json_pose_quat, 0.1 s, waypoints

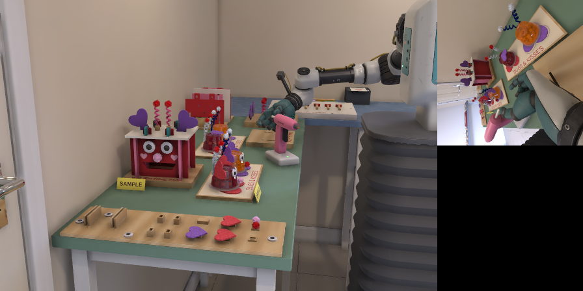R 428 -298 114, 7 100 0, 78 -5 -63, 31, tips 15 15 125, 15 79 126, 6 44 74, -10 40 66, -21 39 60. Base. Camera 293 1202 434, 19 -95 -27, -98 -20 0
{"arm": {"position": [0.428, -0.298, 0.114], "rotation": [0.628, -0.647, -0.281, -0.327], "gripper": 0.031, "thumb": [0.015, 0.015, 0.125], "index": [0.015, 0.079, 0.126], "middle": [0.006, 0.044, 0.074], "ring": [-0.010, 0.040, 0.066], "little": [-0.021, 0.039, 0.060]}, "base": [0.000, 0.000, 0.000]}

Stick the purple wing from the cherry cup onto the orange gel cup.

{"arm": {"position": [0.491, -0.320, 0.098], "rotation": [0.662, -0.702, -0.080, -0.251], "gripper": 0.014, "thumb": [0.015, 0.026, 0.125], "index": [0.015, 0.062, 0.126], "middle": [0.006, 0.043, 0.075], "little": [-0.022, 0.039, 0.060]}, "base": [0.000, 0.001, 0.000]}
